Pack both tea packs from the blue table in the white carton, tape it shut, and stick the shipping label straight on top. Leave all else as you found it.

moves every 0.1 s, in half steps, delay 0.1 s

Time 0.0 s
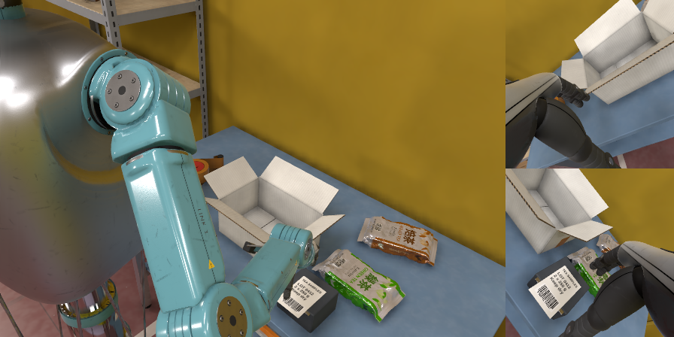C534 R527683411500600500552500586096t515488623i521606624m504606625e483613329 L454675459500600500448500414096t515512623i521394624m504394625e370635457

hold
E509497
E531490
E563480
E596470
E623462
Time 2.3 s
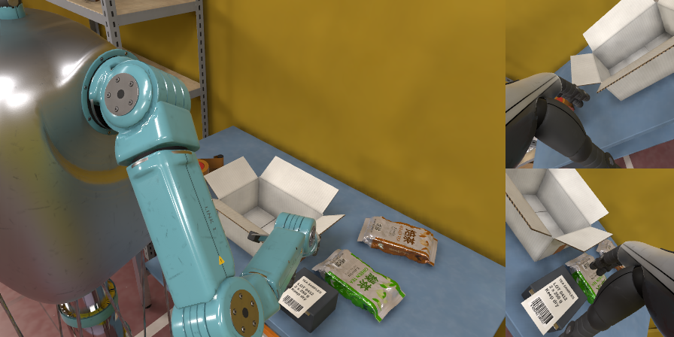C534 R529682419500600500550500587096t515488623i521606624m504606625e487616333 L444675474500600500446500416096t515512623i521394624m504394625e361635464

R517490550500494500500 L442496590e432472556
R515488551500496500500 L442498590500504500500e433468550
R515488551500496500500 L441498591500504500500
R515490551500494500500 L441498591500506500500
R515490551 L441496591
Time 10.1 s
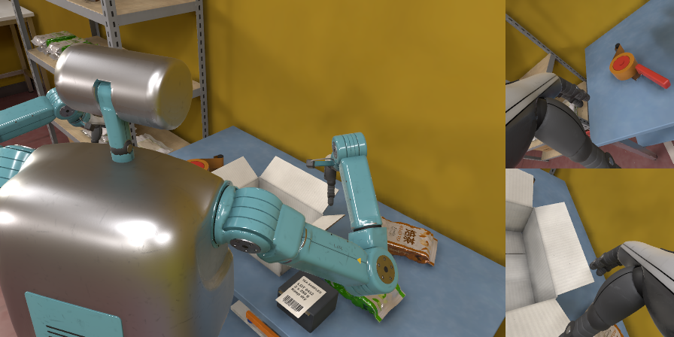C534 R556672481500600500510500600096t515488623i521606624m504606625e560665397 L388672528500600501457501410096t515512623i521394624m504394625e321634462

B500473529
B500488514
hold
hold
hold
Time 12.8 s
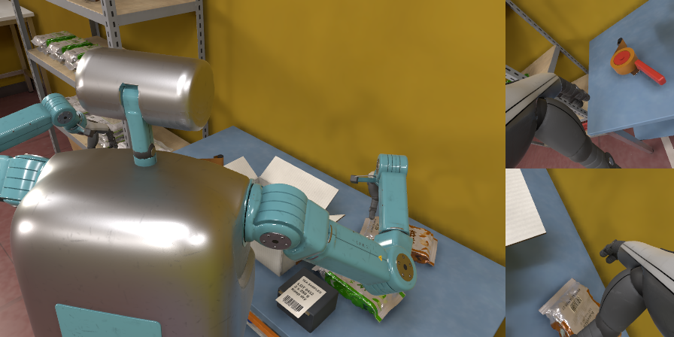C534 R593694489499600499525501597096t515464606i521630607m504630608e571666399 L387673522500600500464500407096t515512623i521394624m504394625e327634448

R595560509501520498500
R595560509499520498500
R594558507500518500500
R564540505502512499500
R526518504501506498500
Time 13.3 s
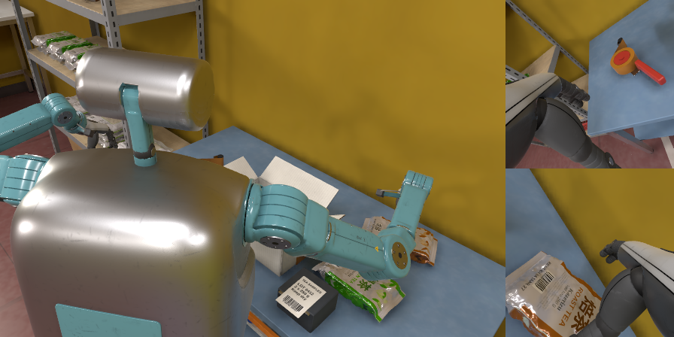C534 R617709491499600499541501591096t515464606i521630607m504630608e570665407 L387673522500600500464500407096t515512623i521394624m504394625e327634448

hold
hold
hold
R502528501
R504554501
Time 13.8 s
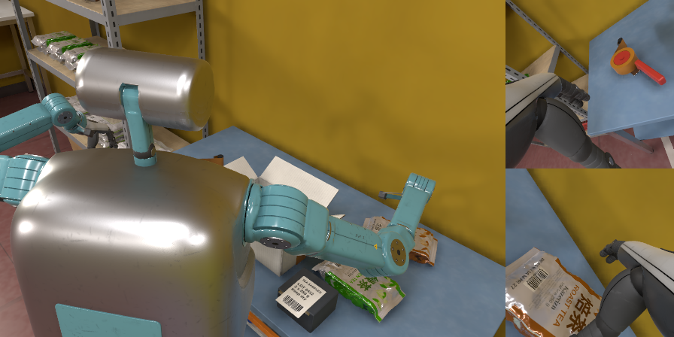C534 R618711491500600500543500591096t515464606i521630607m504630608e570665409 L387673522500600500464500407096t515512623i521394624m504394625e327634448

R504568501500502500500
R504568501
R504568501500502500500
R505562503
R502540501
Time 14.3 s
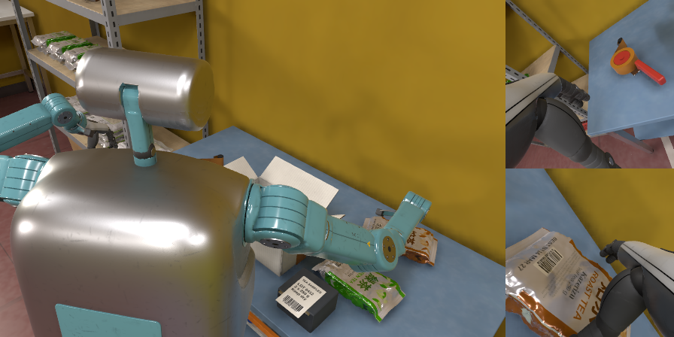C534 R620728491500600500544501590096t515464606i521630607m504630608e566667414 L387673522500600500464500407096t515512623i521394624m504394625e327634448

hold
R500502500
hold
hold
Rt500505506i500495505m500495505
Rt500511509i500489509m500489509
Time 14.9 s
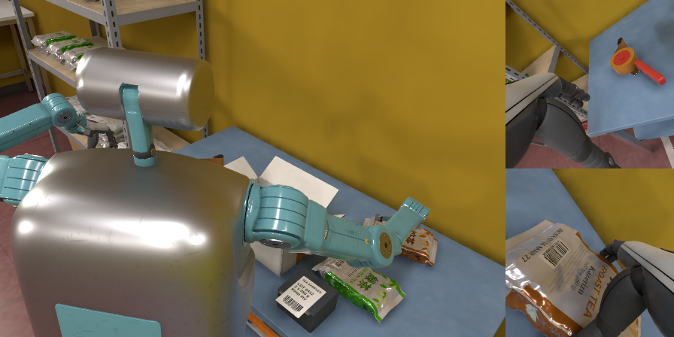C534 R620732492500600500544500590096t515464606i521630607m504630608e565666417 L387673522500600500464500407096t515512623i521394624m504394625e327634448

Rt500511509i500488510m500488510
Rt500509506i500487509m500488509
Rt500506504i500487508m500488508
R500500500500502500500t500505503i500487507m500487506
Rt500505503i500487506m500487504
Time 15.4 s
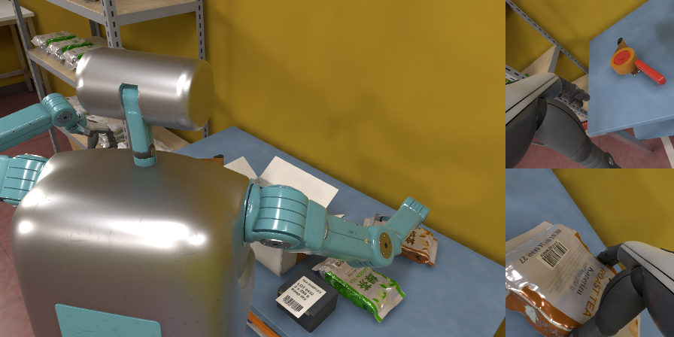C534 R620732492500600500544500590096t515476616i521614620m504614621e565666417 L387673522500600500464500407096t515512623i521394624m504394625e327634448

R499502498t500505503i500487504m500488502
Rt500507504i500489502m500490501
Rt500509504i500492501m500488500
Rt500512504i500489500m500488500
Rt500514503i500493500m500495500
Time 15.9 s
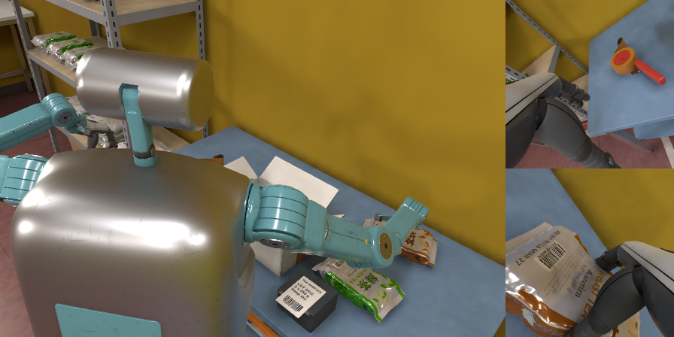C534 R620731492500600500544500590096t515483621i521599625m504598625e565667417 L387673522500600500464500407096t515512623i521394624m504394625e327634448

Ri500493500m500495500
Rt500507502i500496501m500498500
Rt500511502i500492501m500495500
Rt501517502i500488501m500493500
Rt501518502i500488500m500493500
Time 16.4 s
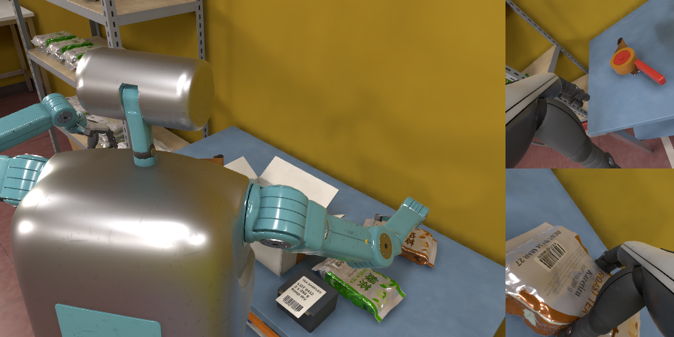C534 R620732492500600500544500590084t515494624i521593625m504593625e565667417 L387673522500600500464500407096t515512623i521394624m504394625e327634448

Rt501515501i500490500m500494500
Rt500513501i500491500m500494500
Rt500512500i500491500m500494500
Rt500511500
Rt500511499i500492499m500495499
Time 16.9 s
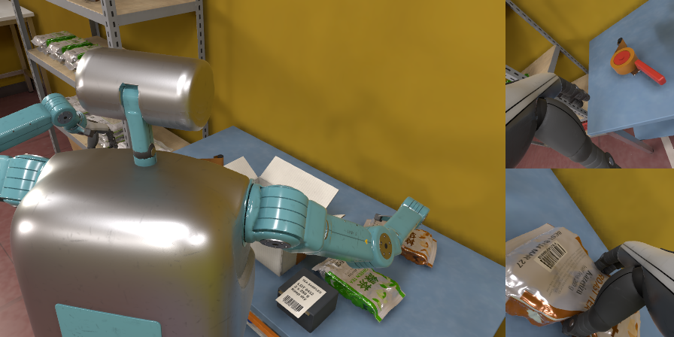C534 R620732492500600500544500590065t515506626i520584626m504587625e565667417 L387673522500600500464500407096t515512623i521394624m504394625e327634448

R500484500i500492499m500495499
R500458500t500507500i500493500m500495500
R502434499t500505499m500495500
R502422499t500503499i501496500
R500412500t500502500
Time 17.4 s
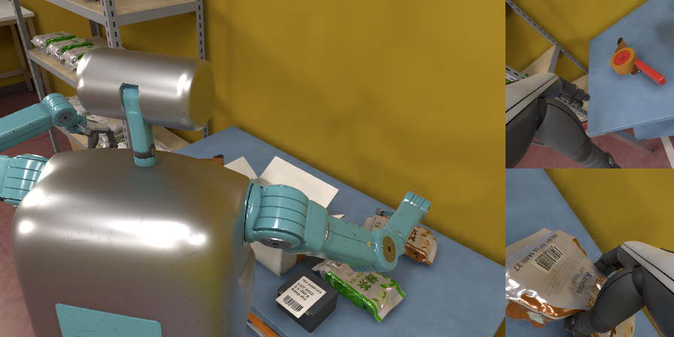C534 R620725492500600500545500590058t515509625i520580626m505583625e567666413 L387673522500600500464500407096t515512623i521394624m504394625e327634448

R500404500t500503500
R500400500t500503500i500497500
R500400500i500498500
R501398502t500503500
R500398500
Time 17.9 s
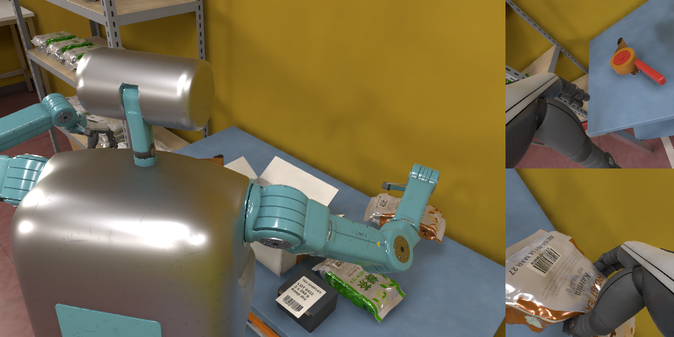C534 R620701491500600500545500590061t515505624i521580626m505582625e572661409 L387673522500600500464500407096t515512623i521394624m504394625e327634448

R498400501
R500400500t500503500
R500422500i500498500
R500458500
hold
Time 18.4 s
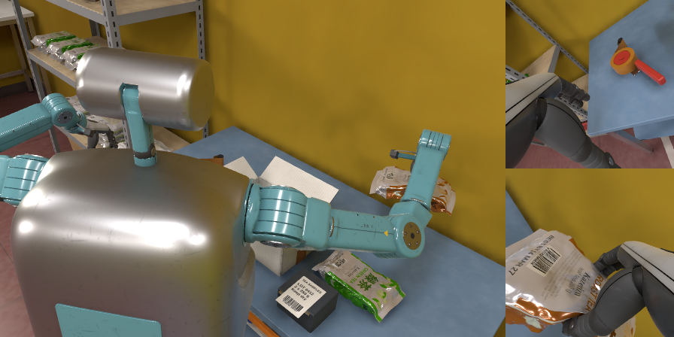C534 R620676492500600500545500589062t515504624i521580626m505582625e576653411 L387673522500600500464500407096t515512623i521394624m504394625e327634448

hold
hold
hold
hold
B500501499
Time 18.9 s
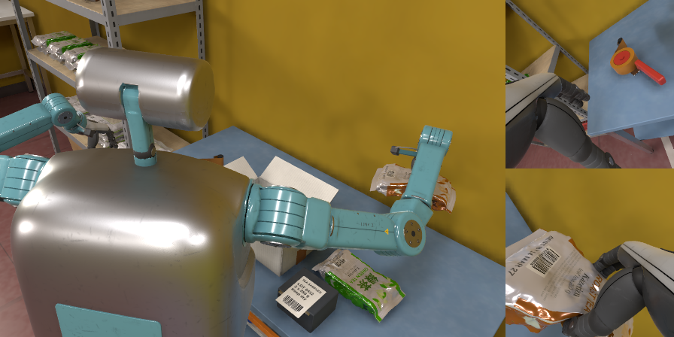C534 R620675492500600500545500590062t515504624i521581626m505582625e576652412 L387673522500600500464500407096t515512623i521394624m504394625e327634448

B500503492
B500506478
B499510462
B499513448
B499516438
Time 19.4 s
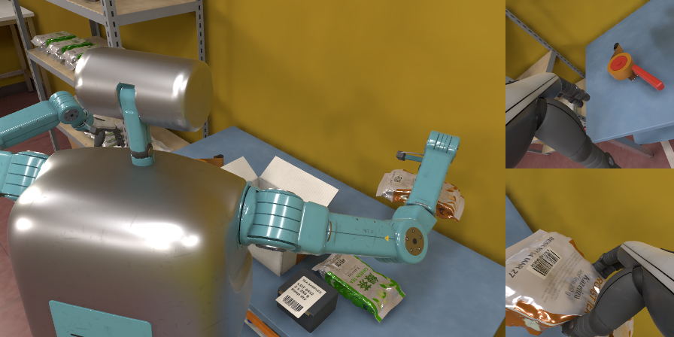C534 R624675481500600500550500587062t515504624i521581626m505582625e575652404 L393673526500600500458500409096t515512623i521394624m504394625e328634456

B499518433
B499518433
B499516438
B499514447
B499511459
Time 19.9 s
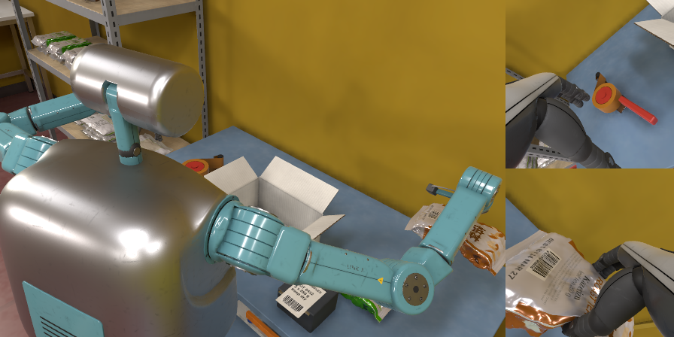C534 R632675438500600500569500572062t515504624i521581626m505582625e567652375 L419673537500600500437500422096t515512623i521394624m504394625e339634485

B500507474
B500502490
hold
hold
hold
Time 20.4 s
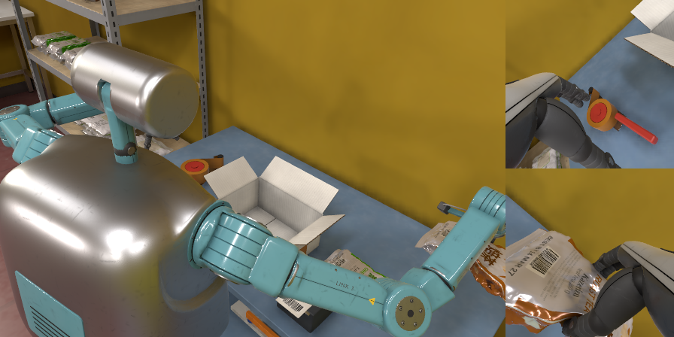C534 R633675423500600500575500566062t515504624i521581626m505582625e562652365 L429673540500600500431500428096t515512623i521394624m504394625e345634494

hold
hold
R497492503
R480462514
R458434527500498500500
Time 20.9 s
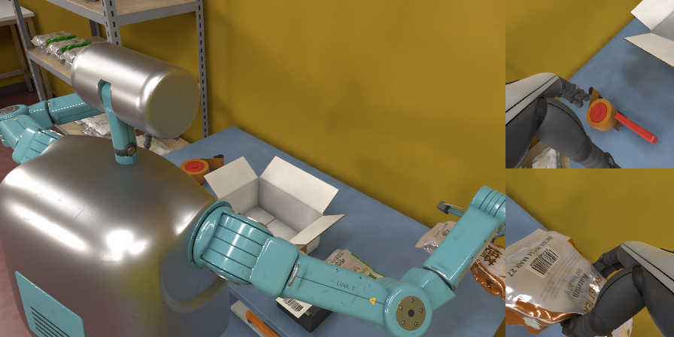C534 R632675423500600500575500566062t515504624i521581626m505582625e562652366 L429673539500600500431500428096t515512623i521394624m504394625e345634494

R435440543
R416464556
R407486564
R404494563
R404498563
